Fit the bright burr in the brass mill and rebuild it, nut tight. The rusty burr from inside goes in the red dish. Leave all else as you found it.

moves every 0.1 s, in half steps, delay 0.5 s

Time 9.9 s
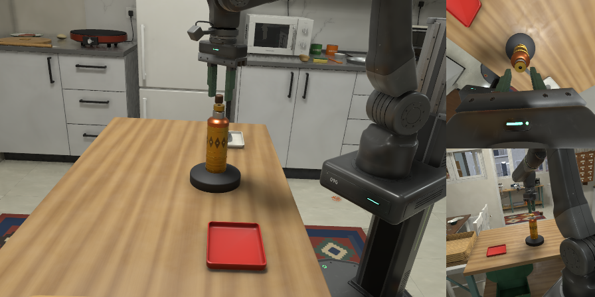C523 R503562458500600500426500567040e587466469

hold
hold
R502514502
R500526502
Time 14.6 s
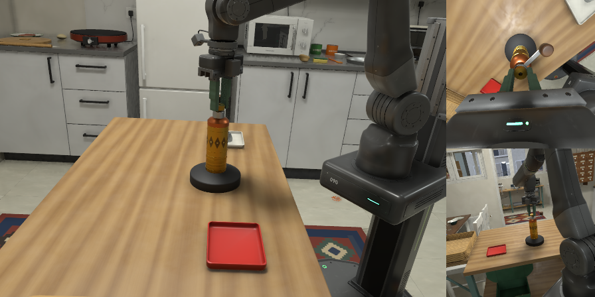C523 R503569458500600500556500583027e585467468

R499502504500610500500
R502500502500614500500
R502500502500612500500
R500502502500612500500
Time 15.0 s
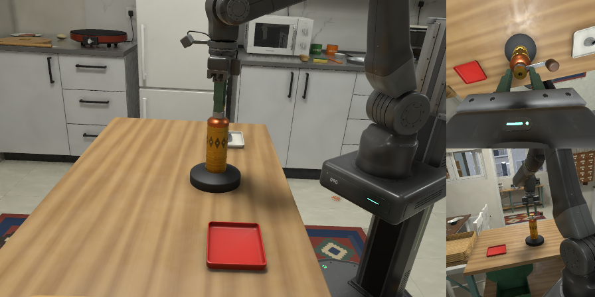C523 R503569458500600500526500597037e585467468

R499502504500614500500
R499502504500614500500
R501502504500614500500
R502502502500614500500
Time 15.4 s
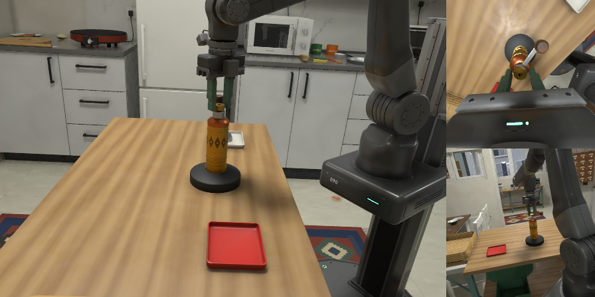C523 R503568458500600500583500556037e585467468

R500502502500614500500
R499500504500612500500
R501502504500612500500
R502502502500614500500
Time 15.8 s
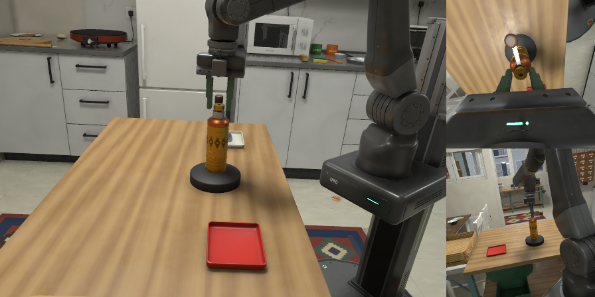C523 R502569458500600500597500477037e585467468

R502502502500614500500
R499502504500614500500
R499502504498614500500
R500502502498614502500
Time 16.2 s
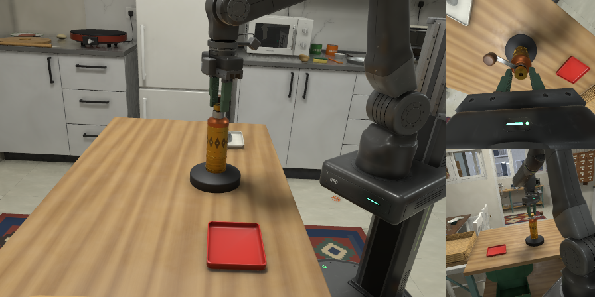C523 R502568458500600500548500412037e585467468

R502500502500612500500
R501500504500612500500
R499502504500614500500
R501502504500614500500
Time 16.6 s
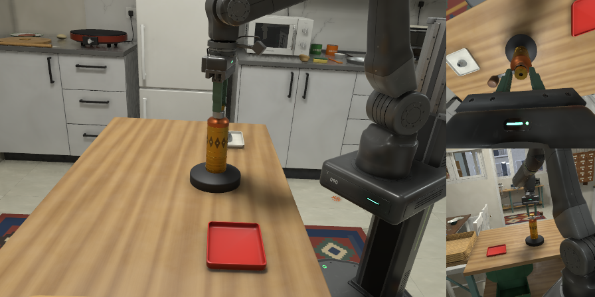C523 R502569458500600500457500410037e585467468

R502502502500614500500
R502502502500614500500
R500502502500614500500
R499502504500606500463
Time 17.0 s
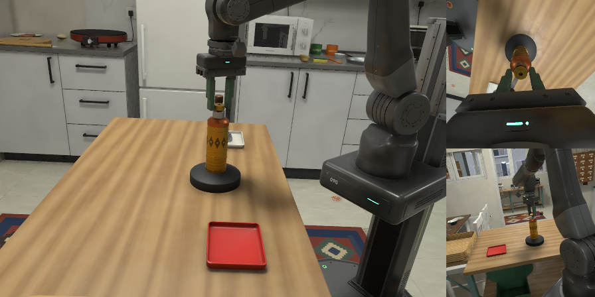C523 R502568458500600500408500461037e585467468

R501502504500574502500
R501500504500538502500
R502500502500514500500
hold
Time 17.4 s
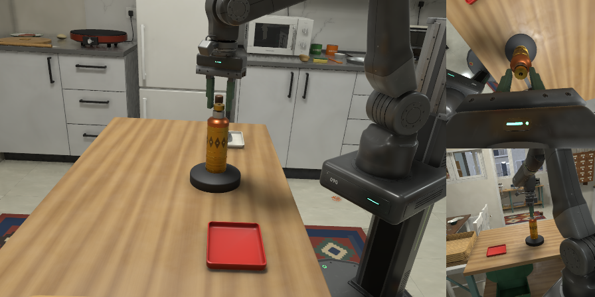C523 R503569458500600500409500542037e585467468

hold
hold
hold
R499500504500454500500
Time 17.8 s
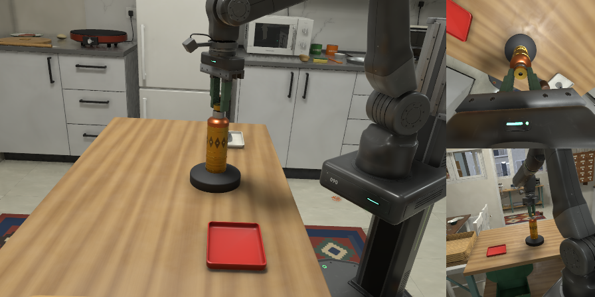C523 R503569458500600500438500578027e585467468

R499500504500408500500
R499500504500388500500
R500500502500386500500
R500500502500386500500
R502500502500386500500
R502500502500388500500
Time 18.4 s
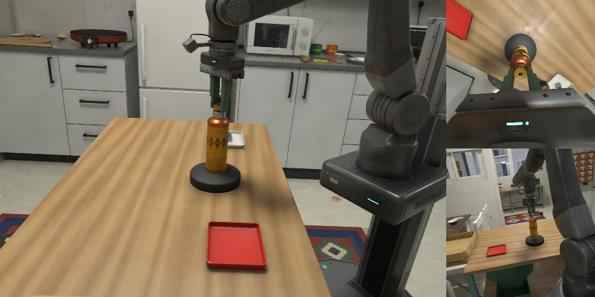C523 R503569458500600500429500571027e585467468

R502500502500388500500
R502500502500386500500
R502500502500386500500
R504500503500386498500
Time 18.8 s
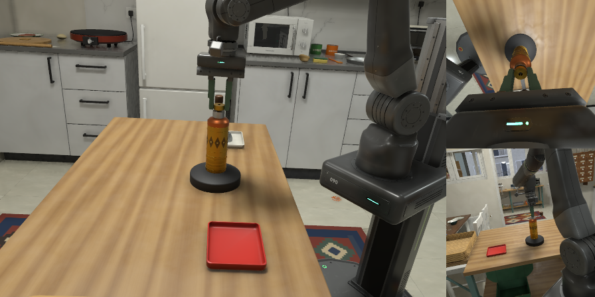C523 R502569458500600500400500495027e585467468

R503500505500386498500
R503500505500386500500
R503500505500386500500
R503500505500386500500
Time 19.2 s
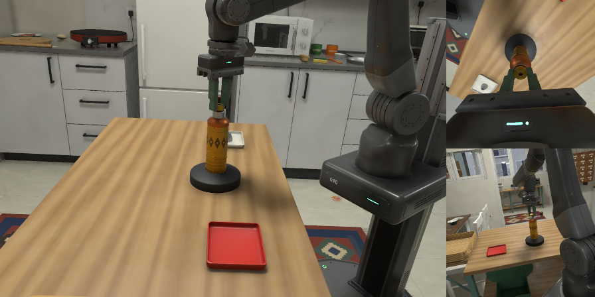C523 R502569458500600500436500423027e585467468

R503500505502388500500
R503500505502388500500
R503500505502386500500
R503500507502386500500
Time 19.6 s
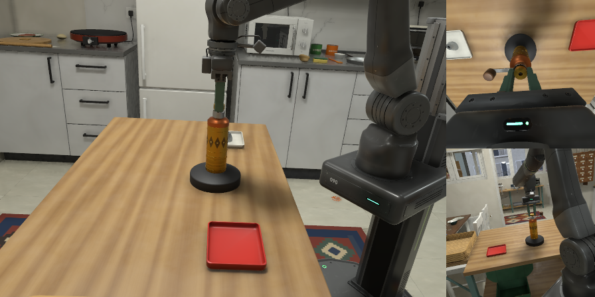C523 R502569458500600500514500401027e585467468

R501500506502386500500
R501500506502386500500
R501500506500386500500
R501500506500386500500
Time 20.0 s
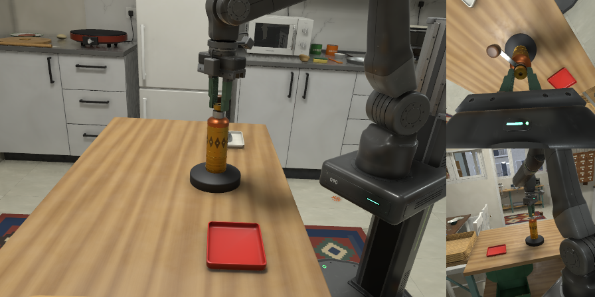C523 R502569457500600499588500453027e585467468

R501500506500386500500
R501500506500386500500
R499500506500394500510
R499500504500426500500
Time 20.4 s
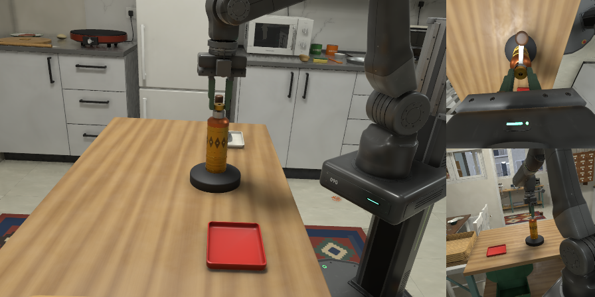C523 R502568457500600500597500524027e585467468

hold
R499500504500532500500
R501500504500584500500
R501502504500608500500
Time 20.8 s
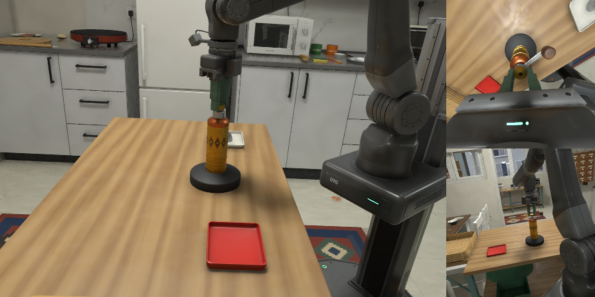C523 R503568457500600500547500588027e585467468

R501502504500614500500
R499502504500614500500
R501502504500614500500
R502502502500614500500
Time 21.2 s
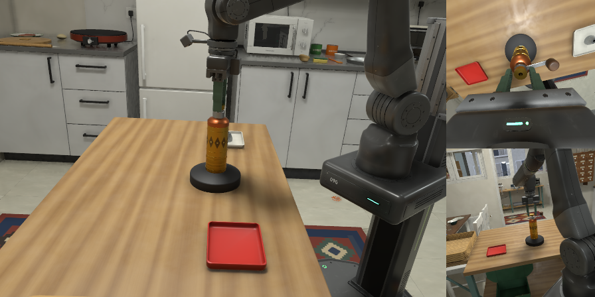C523 R502568458500600500526500597037e585467468

R502502502500612500500
R499502504500612500500
R499502504500614500500
R499500504500614500500
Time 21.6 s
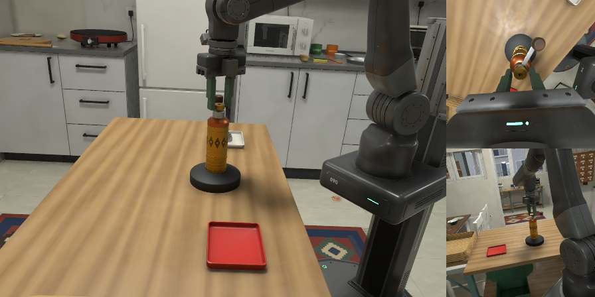C523 R502568458500600500588500547037e585467468

R502500502500614500500
R502502502498614500500
R502502502498612500500
R499502504500612500500
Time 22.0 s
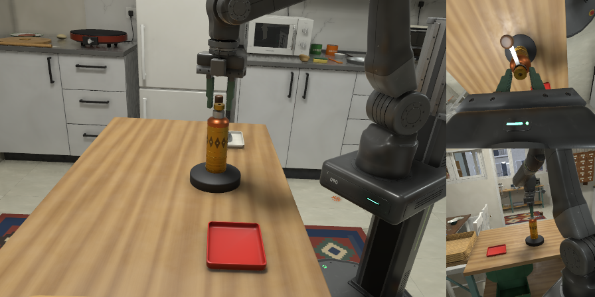C523 R502568458500600500590500457037e585467468

R499502504500614500500
R500502502500614500500
R502502502500614500500
R501502504500614500500
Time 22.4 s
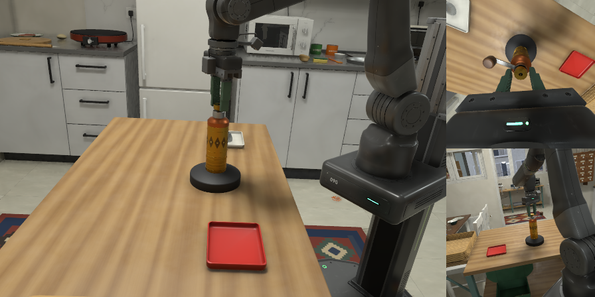C523 R503568458500600500528500404037e585467468

R501500504498614500500
R499500504498612500500
R500502502500612500500
R502502502500614500500
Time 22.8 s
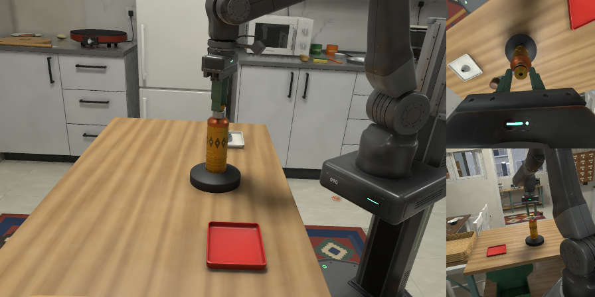C523 R502568458500600500457500410037e585467468

R502502502500614500500
R501502504500614500500
R499502504500606500463
R499502504500574500500
